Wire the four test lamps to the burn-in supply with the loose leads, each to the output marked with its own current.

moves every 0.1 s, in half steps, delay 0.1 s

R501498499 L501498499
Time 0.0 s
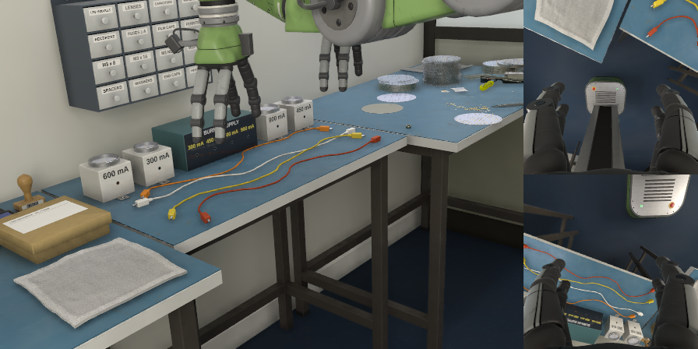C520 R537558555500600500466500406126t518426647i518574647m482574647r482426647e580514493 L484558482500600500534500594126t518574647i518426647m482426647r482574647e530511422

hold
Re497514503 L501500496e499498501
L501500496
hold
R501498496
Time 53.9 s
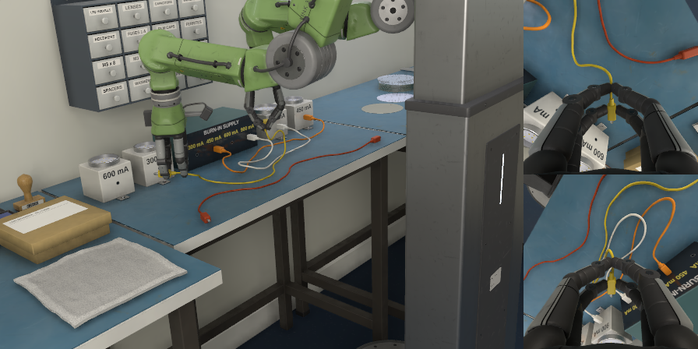C520 R493594607500600500401500488000t519497647i518507648m482513646r482489646e566530587 L448602558500599511492511401000t519506648i518495647m482490646r482514646e515540512

R438500456498446499500 L503500519504550501500
R441508459500448500500 L505504519503548499500
R447520461499450502500 L505506524503548499500
R453536466499452502500 L510512530504548500500
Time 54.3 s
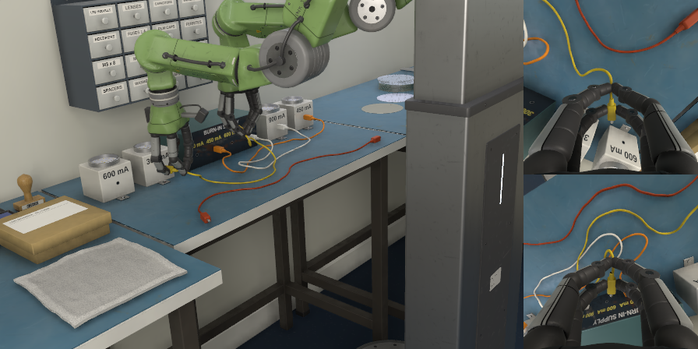C520 R480595598501600500413501450000t519497647i518507648m482513646r482489646e555528586 L448603562504599513458513410000t519506648i518495647m482490646r482514646e511539514

R461552474499456502500 L516522535504544500500
R473554481499464502500 L518524531502536501500
R484542487499476502500 L514518523502526501500
R492524493499486502500 L510510513502514501500
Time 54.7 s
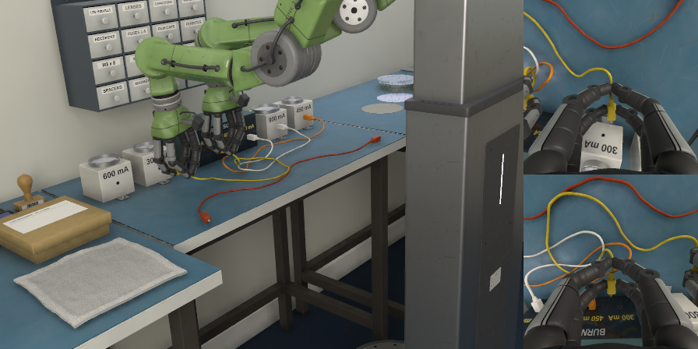C520 R472605592501600500432500427000t519497647i518507648m482513646r482489646e547528585 L451607569508599513433515427000t519506648i518495647m482490646r482514646e509539517

R499510497 L505504504500506500500
hold
hold
Rt499524485 L503498499
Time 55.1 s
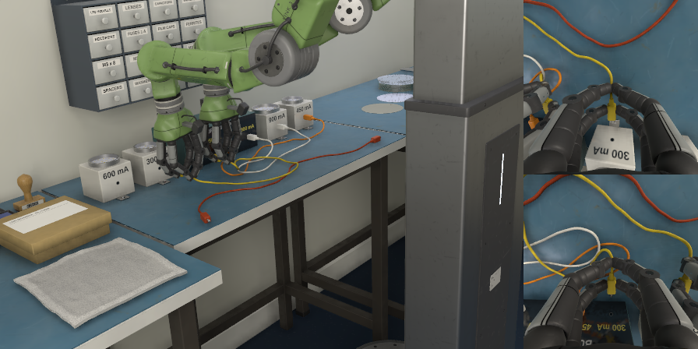C520 R471608592501600500435500424000t519497647i518507648m482513646r482489646e546528585 L452608570509599513430515430000t519506648i518495647m482490646r482514646e509539517

hold
hold
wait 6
R495498507e486482503 L494498509e485482511
R486498514 L484496517498502499500e473480519
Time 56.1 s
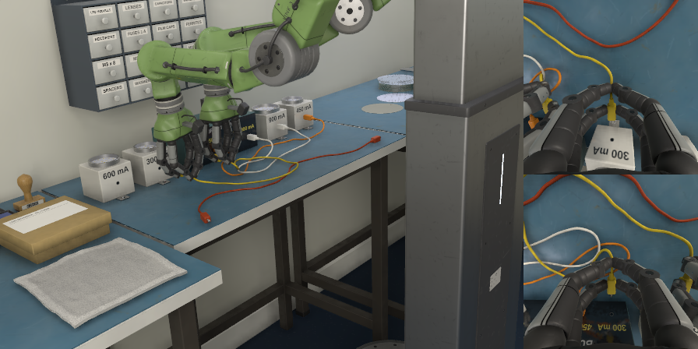C520 R471608592501600499435500424000t519497647i518507648m482513646r482489646e545527585 L452608570509599513430515430000t519506648i518495647m482490646r482514646e508538517

R477498521 L475496524497502497500
R475502524 L475500524495500496500
R473498524 L475498524497500497500
R479498520 L480500522
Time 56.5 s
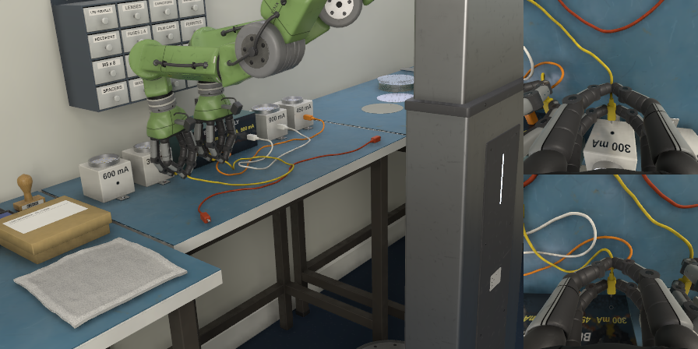C520 R466608596501600499435500424000t519497647i518507648m482513646r482489646e538523588 L446608575512599510430515430000t519506648i518495647m482490646r482514646e500535524

R486498514 L485498516
R492500510 L492498510
R494502509 L495502507
R497504507 L495504507
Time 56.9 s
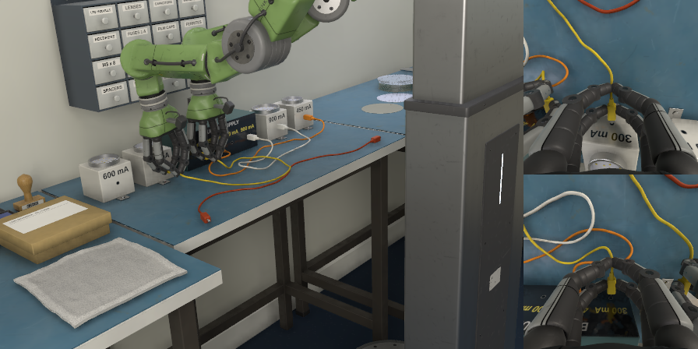C520 R462608599501600499435500424000t519497647i518507648m482513646r482489646e534521589 L443608578512599510430516430000t519506648i518495647m482490646r482514646e497534526

R495502507 L495502507
R494500509 L495502507
R494498510 L492498510
R488496514 L488496514
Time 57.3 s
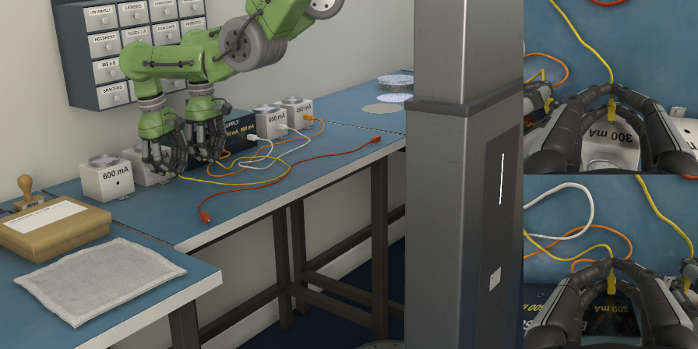C520 R461609600501600499435500424000t519497647i518507648m482513646r482489646e532520590 L442610579512599510430516430000t519506648i518495647m482490646r482514646e495534528

R482496519 L482496517
R482498519 L479496520
R478496521 L476494523
R478496521 L475494524
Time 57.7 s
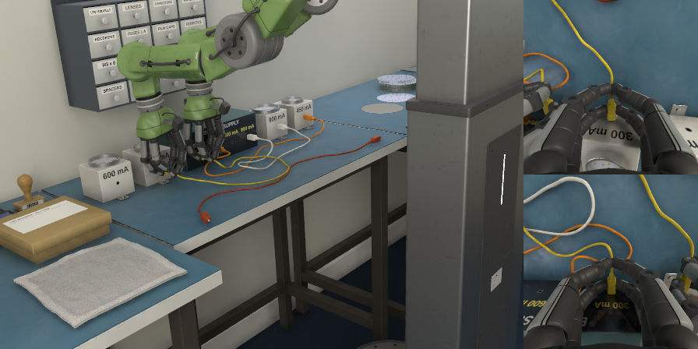C520 R460609602501600499435500424000t519497647i518507648m482513646r482489646e528517591 L441610580513599510430516430000t519506648i518495647m482490646r482513646e492533530

R478496521 L478496521
hold
hold
hold
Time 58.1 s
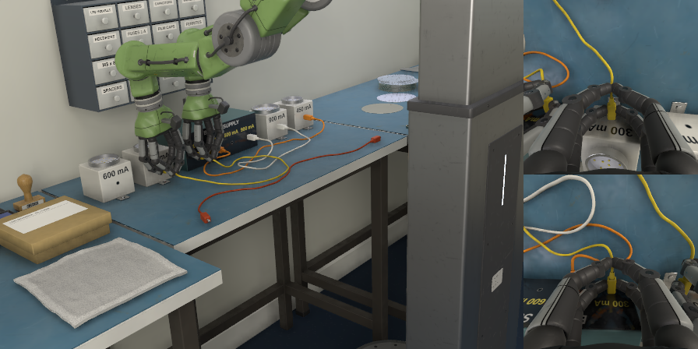C520 R460609602502600499435500424000t519497647i518507648m482513646r482489646e527516592 L440609580513599509430516430000t519506648i518495647m482490646r482514646e491532531

hold
R485498516 L486498514
R490498509 L492498510
R496498505 L496498505
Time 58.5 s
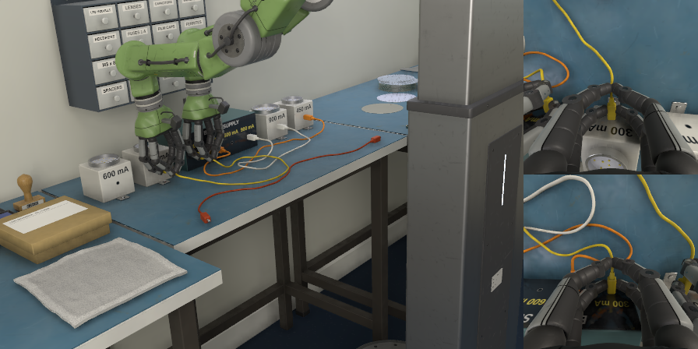C520 R460609602501600499435500424000t519497647i518507648m482513646r482489646e529517591 L440609580513599510430516430000t519506648i518495647m482490646r482514646e492533530

R499498502 L499498502
R502500501 L502498501
R502500501 L502498501
R504498500 L504498500
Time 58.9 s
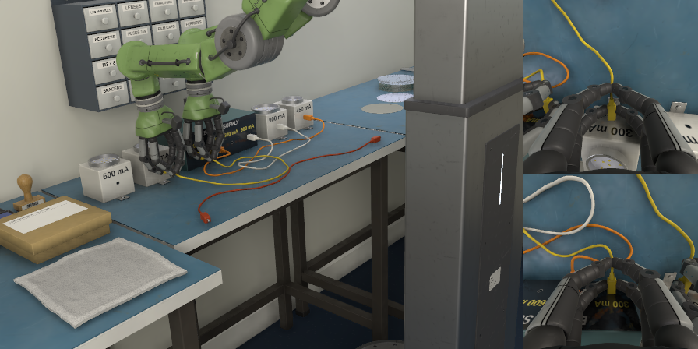C520 R460609601501600499435500424000t519497647i518507648m482513646r482489646e531519591 L440609580512599510430516431000t519506648i518495647m482490646r482514646e494533529

hold
R504500500
hold
hold
hold
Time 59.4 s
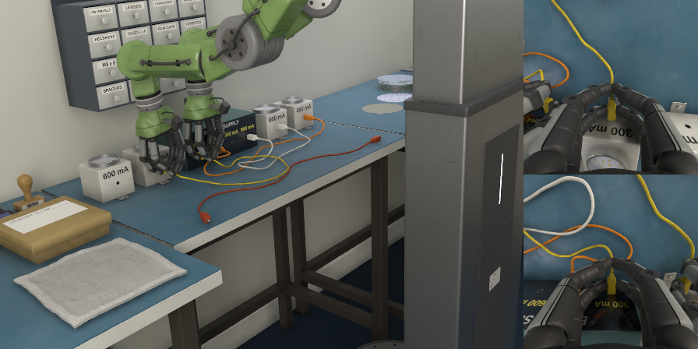C520 R460609601500600500435500424000t519497647i518507648m482513646r482489646e532520590 L440609580512599510430516431000t519506648i518495647m482490646r482514646e494534528

hold
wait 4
R501500503t499522486i500466478m500468482r500529483 L502500501t500476486i500532479m500530483r500469483
R499500504t499509493i500482488m500481491r500517492 L499500504t500489492i500516489m500517491r500481491
Rt499492499i500503497m500499498r500499499 L499498504t500506498i500495498m500499499r500498499
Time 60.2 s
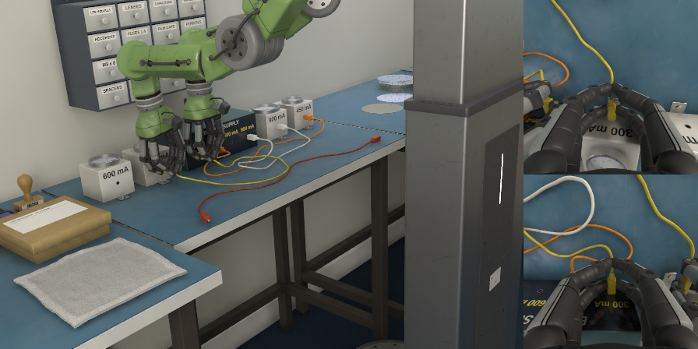C520 R460609601501600500435500424000t519496647i518507648m482513646r482489646e531519590 L440609580512599510430516430000t519507647i518495647m482490646r482514646e494533528

Rt499486500i500512499m500506500r500492501 Lt499512499i500486499m500491500r500505500
R502500501t499484501i500515500m500507500r500491501 L502500501t500514500i500484500m500490500r500506500
R504498500t500486501i500515501m500507501r500492501 L505498498t500510501m500491501r500506501
R510490496t500490500i500506500m500503500r500497500 L508486490t500503501i500495501m500496501r500503501
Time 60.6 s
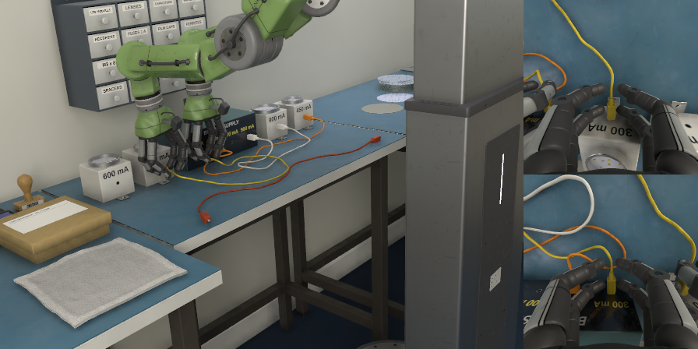C520 R460609602501600499435500424022t518481646i518519646m482519646r482481646e531519590 L440609580512599510430516431023t519520646i518481646m482481646r482519646e494534528

R513480494i500501500 L510470485m500500501
R518468492i500498500m500499500r500501500 L514448476t500499500m500501500r500499500
R522454494 L517434468498498499500i500501500
R534446496500502500500t500500501 L518444466498484499500
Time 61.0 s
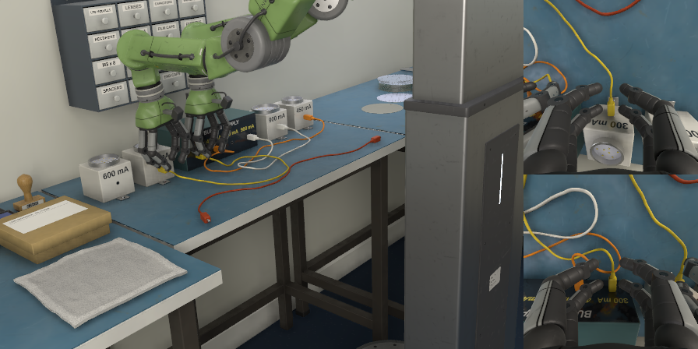C520 R463603600500600500435500424029t518475646i518520646m482519646r482480646e537522589 L443600575512599510430515430023t519520647i518480647m482480647r482520647e498534524

R545446501500506500500t500504500 L518464466496466499500
R560462511500520500500t500505500 L520482467496454499500
R572478520500534500500 L519490469496448500500
R581492528501540498500t500502500 L518494471496446500500
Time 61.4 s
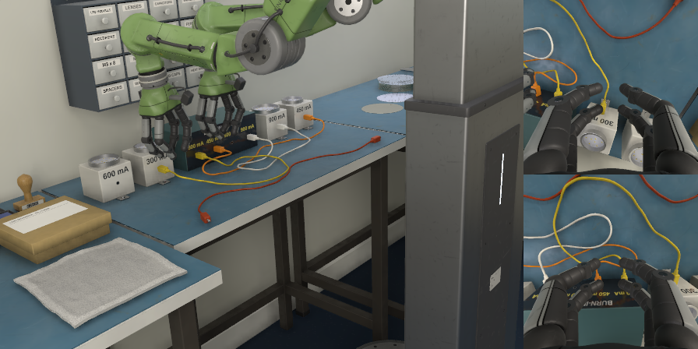C520 R475594602499600500425499434024t518480646i518520646m482519646r482481646e551525588 L446594568509599511455514412023t519520647i518480646m482481647r482519647e505535519

R585496530499542497500 L519496469496446500500
R587500531499542497500 L518498466494446498500
R587500531500542500500 L518500466496446499500
R587500531500540500500 L517500468496446500500
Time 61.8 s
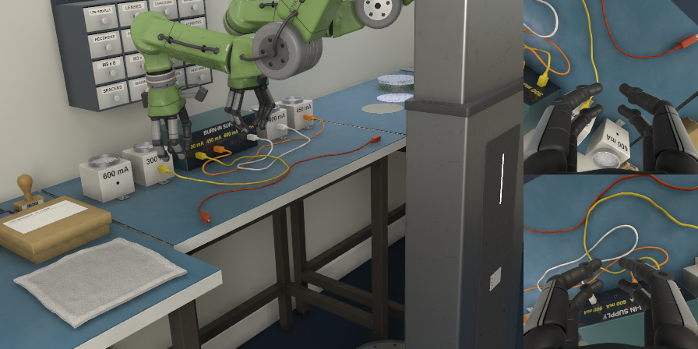C520 R493594609500600499408499460023t518480646i518520646m482519646r482481646e567528587 L449594561505599511494511401023t519520647i518480646m482481647r482519647e512537514

R585498530501540498500 L520498467496446500500
R585498530501542498500 L520498467496446500500
R588500529501542498500 L518498466496446499500
R588500529501540498500 L517498468496444499500
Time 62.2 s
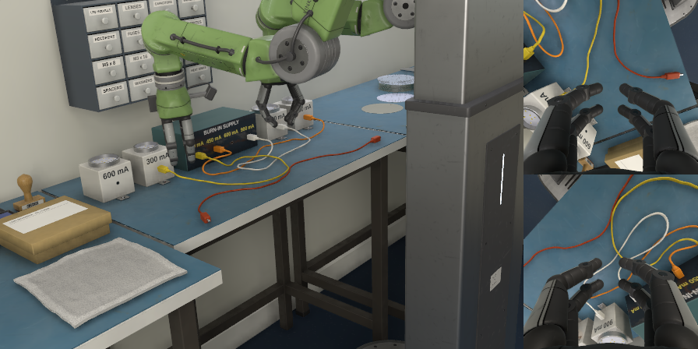C520 R511594615500600499401500490023t518480646i518520646m482519646r482481646e581528584 L453594554501600509533508406023t519520647i518480646m482481647r482519647e519538510

R585498530501540498500 L517498468496444500500
R585498530501542498500 L518500466496446500500
R585500530503542499500 L518500466496446500500
R586500528503540499500 L517502468496446500500
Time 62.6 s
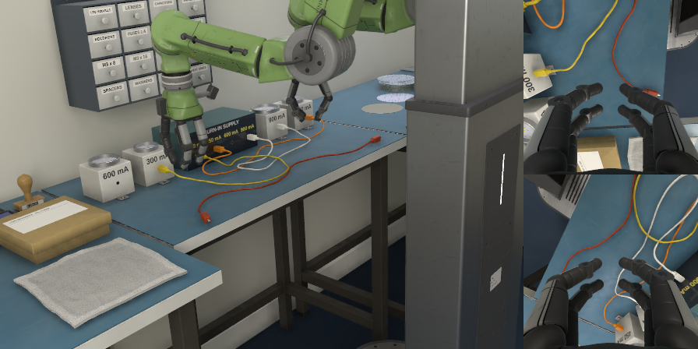C520 R529593622500600500402500520023t518480646i518520646m482519646r482481646e592527578 L456594547498600506568506427023t519520647i518480646m482481647r482519647e525538506

R586498528500540500500 L517506468496446499500
R583502529500540500500 L517508468496446499500
R500500500500500500500 L500500500500500500500
hold
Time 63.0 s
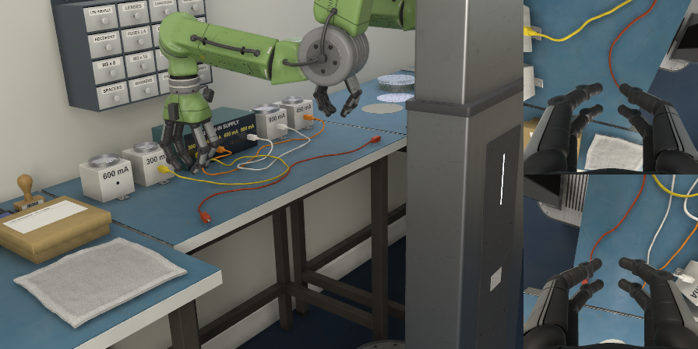C520 R541593626499600499408499539023t518480646i518520646m482519646r482481646e596525573 L459594543497600503584505447023t519520647i518480646m482481647r482519647e528538505

L494498509
hold
hold
R503498497
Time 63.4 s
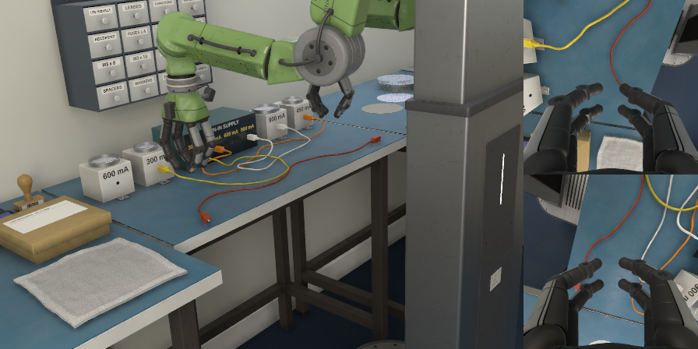C520 R538593626499600499406500535023t518480646i518520646m482519646r482481646e595525574 L458594544497600504581504442023t519520647i518480646m482481647r482519647e527538505

B496498500
B485492500
B475486501
B473485501
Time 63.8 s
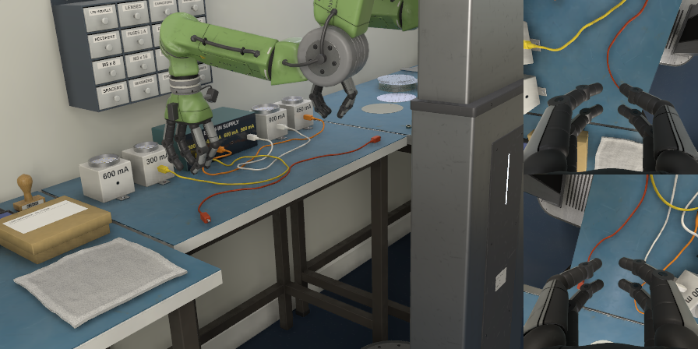C520 R543593624500600499406500535023t518480646i518520646m482519646r482481646e602525572 L463595543498600504581504442023t519520647i518480646m482481647r482519647e534538503

L514492497 B482490500
hold
hold
hold
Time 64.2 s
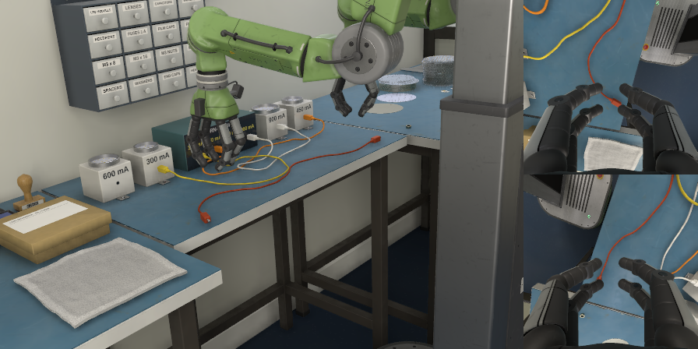C520 R551593622498600500406499535023t518480646i518520646m482519646r482481646e607525571 L472593541496600504581505442023t519520647i518480646m482481647r482519647e539538502

hold
hold
hold
hold
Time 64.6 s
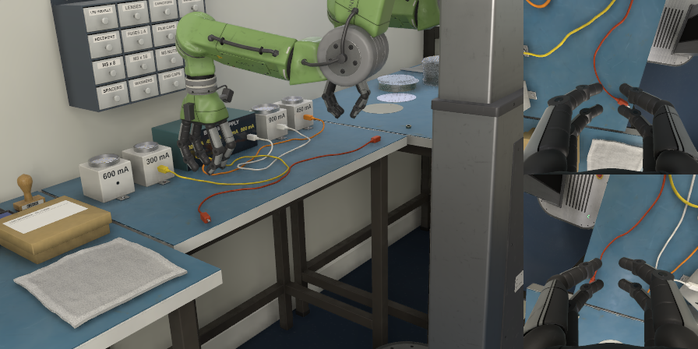C520 R548593623500600499406500535023t518480646i518520646m482519646r482481646e606525571 L468595541497600504581504442023t519520647i518480646m482481647r482519647e538538502

hold
hold
hold
hold
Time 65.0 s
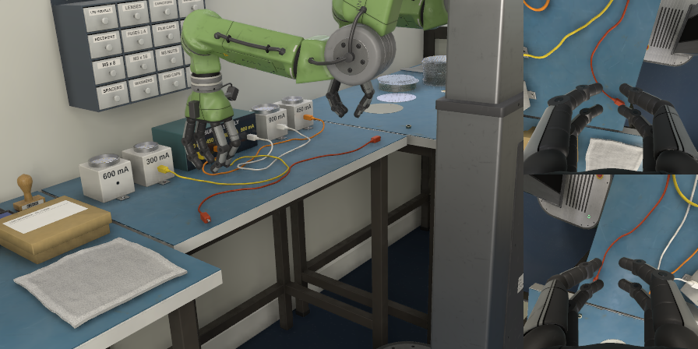C520 R549593622499600499406499535023t518480646i518520646m482519646r482481646e606525571 L469594541497600504581505442023t519520647i518480646m482481647r482519647e539538502

R501500498e501516498 Le500498500
Re501526498 Le500496500
L505498498
L503498499500498500500
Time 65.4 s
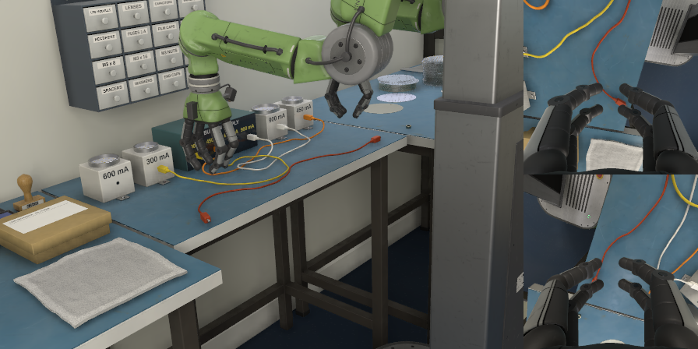C520 R549593622499600500406499535023t518480646i518520646m482519646r482481646e607529571 L469594541497600504581505442023t519520647i518480646m482481647r482519647e538538502

R505502504500504500500 L500502496500492500500
R509506510500510500500 L495506491500482500500
R519510516500518500500 L491510485499468497500
R528514522501526498500 L487514480497456497500
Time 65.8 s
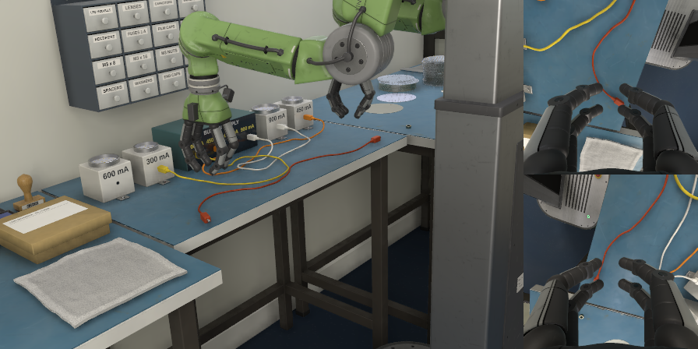C520 R551594624499600499409499541023t518480646i518520646m482519646r482481646e606529570 L468596539497600503588504453023t519520647i518480646m482481647r482519647e538538503

R538520528501532498500 L486516477497448497500
R501500498500500500500 L501498498500500500500
R484490485 L507492509
hold
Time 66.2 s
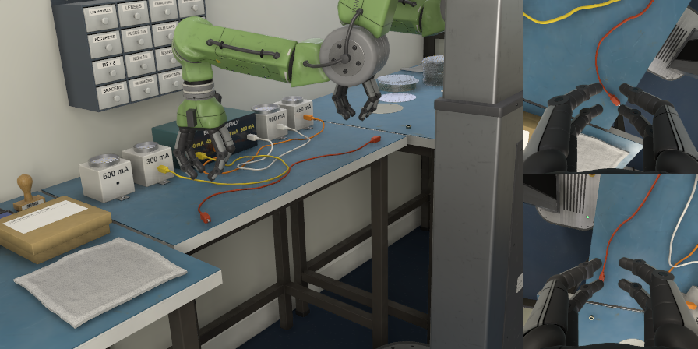C520 R553595626500600499411500546023t518480646i518520646m482519646r482481646e606529570 L467596538498600502592503462023t519520647i518480646m482481647r482519647e538538503

hold
hold
hold
Re501506498
hold
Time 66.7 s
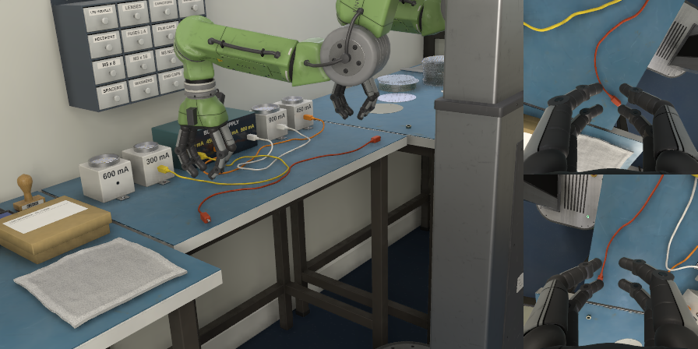C520 R553595626500600499411500546023t518480646i518520646m482519646r482481646e606529570 L467596538498600502592503462023t519520647i518480646m482481647r482519647e537539503

hold
L501498498
R503500499
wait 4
R500500500 L500500500
R496500505 L497500503 B497500500
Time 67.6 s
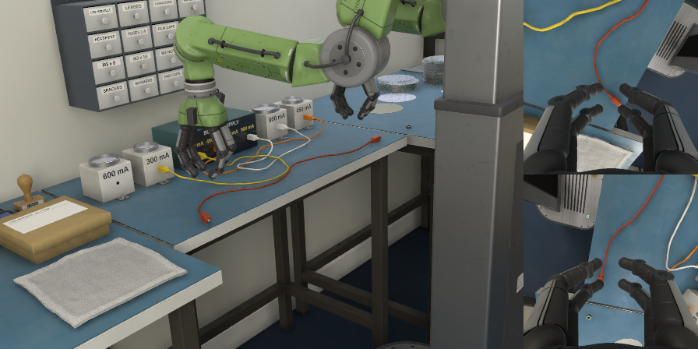C520 R553595626500600499411500546023t518480646i518520646m482519646r482481646e606530570 L467596538498600502592503462023t519520647i518480646m482481647r482519647e537539503

R491498507 L493498508 B494500500
R489498511 L488498513 B491500500
R486498514 L486498514 B489500500
R483498515 L483498515 B486500500
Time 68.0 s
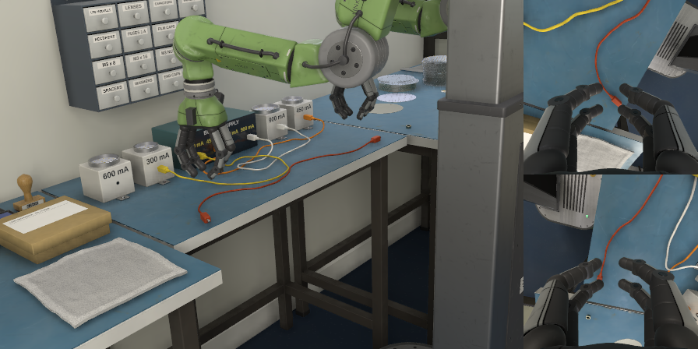C520 R553595626500600499411500546023t518480646i518520646m482519646r482481646e606530570 L467597539498600502592502461023t519520647i518480646m482481647r482519647e537539502

R480498518 L481498516 B485500501
R480498518 L482500517 B486500501
R482498517 L482498517 B487500500
R482500517 L482500517 B488500500
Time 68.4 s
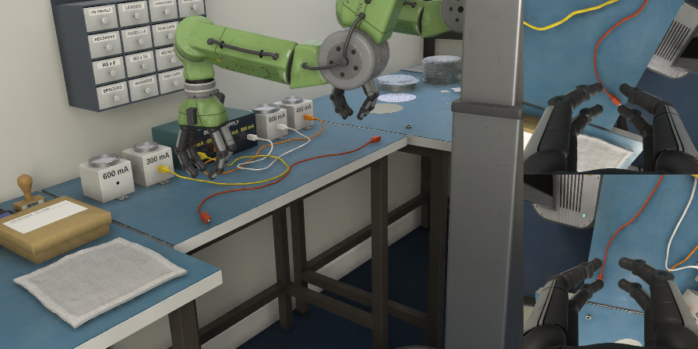C520 R553595626500600499411500546023t518480646i518520646m482519646r482481646e606531571 L467596538498600502592503462023t519520647i518480646m482481647r482519647e536540501

R487500512 L488500514 B491500500
R492498510 L492500510 B494500500
R496500505 B496500500
hold
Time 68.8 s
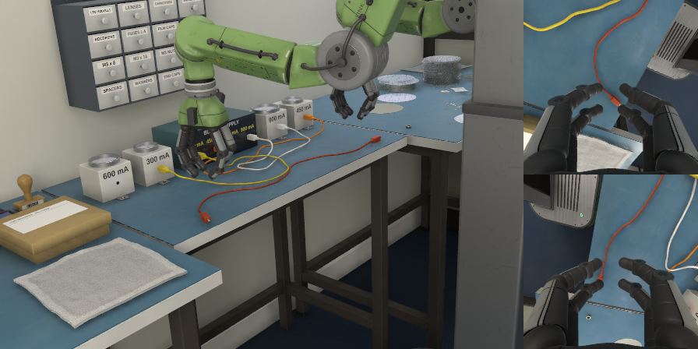C520 R553595626500600499411500546023t518480646i518520646m482519646r482481646e607531571 L467597538498600502592503462023t519520647i518480646m482481647r482519647e536540500

hold
hold
R506502502500504500500 L500502496500494500500
R512504507500510500500 L497504492500484500500
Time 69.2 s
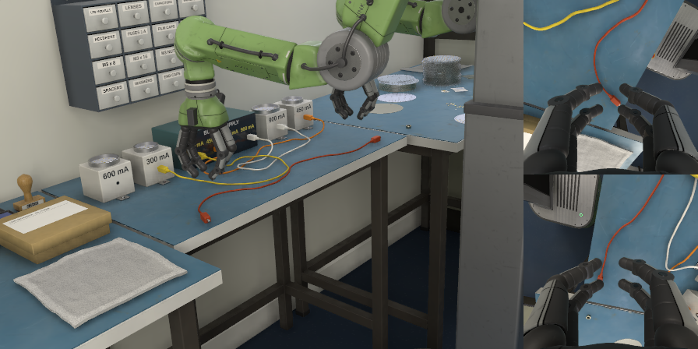C520 R553595626500600499411500546023t518480646i518520646m482519646r482481646e607531571 L467597538498600502593503462023t519520647i518480646m482481647r482519647e536540500

R524510514500518500500 L495508487498470499500
R534514522500526500500 L490510481498460499500
R537518526502528501500 L489512478499456497500
R535516525503528499500 L491514479499456497500
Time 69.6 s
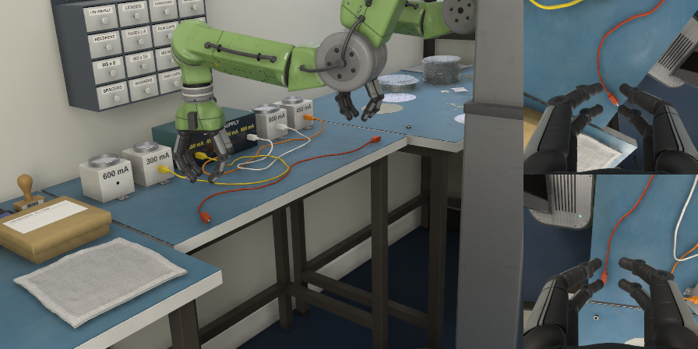C520 R558598630500600499419500559023t518480646i518520646m482519646r482481646e607531570 L466599535499600501599501485023t519520647i518480646m482481647r482519647e535540500

R527512518501522498500 L493510484498466499500
R517506511500514500500 L496506488500478500500
R509502504 L499500493500490500500
R504500500
